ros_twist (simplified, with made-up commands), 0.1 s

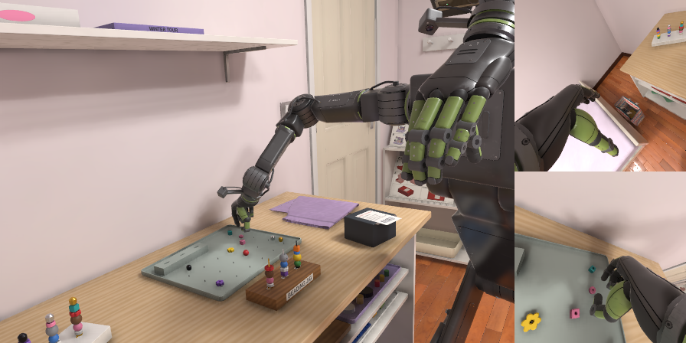R 342 -597 34, 0 -3 -100, -12 -99 3, 16, tips 17 25 106, 17 69 108, 6 44 74, -10 40 66, -21 39 60. L 509 227 403, 0 0 -100, -100 0 0, 96, tips 15 12 123, 21 -106 124, 4 -106 125, -13 -107 122, -28 -104 102. Base. Camera 934 502 511, -51 -83 -22, -84 53 -7

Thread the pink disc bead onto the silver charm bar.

right_twist: {linear: {x: -0.002, y: -0.001, z: -0.028}, angular: {x: 0.00, y: 0.00, z: 0.00}}
right_gripper: {position: 0.016}
right_thumb: {thumb_x: 0.000, thumb_y: 0.000, thumb_z: 0.000}
right_index: {index_x: 0.000, index_y: 0.000, index_z: 0.000}
right_middle: {middle_x: 0.000, middle_y: 0.000, middle_z: 0.000}
right_ring: {ring_x: 0.000, ring_y: 0.000, ring_z: 0.000}
right_little: {little_x: 0.000, little_y: 0.000, little_z: 0.000}
left_twist: {linear: {x: 0.000, y: 0.000, z: 0.000}, angular: {x: 0.00, y: 0.00, z: 0.00}}
left_gripper: {position: 0.096}
left_thumb: {thumb_x: 0.000, thumb_y: 0.000, thumb_z: 0.000}
left_index: {index_x: 0.000, index_y: 0.000, index_z: 0.000}
left_middle: {middle_x: 0.000, middle_y: 0.000, middle_z: 0.000}
left_ring: {ring_x: 0.000, ring_y: 0.000, ring_z: 0.000}
left_little: {little_x: 0.000, little_y: 0.000, little_z: 0.000}
cmd_vel: {linear: {x: 0.000, y: 0.000}, angular: {z: 0.00}}
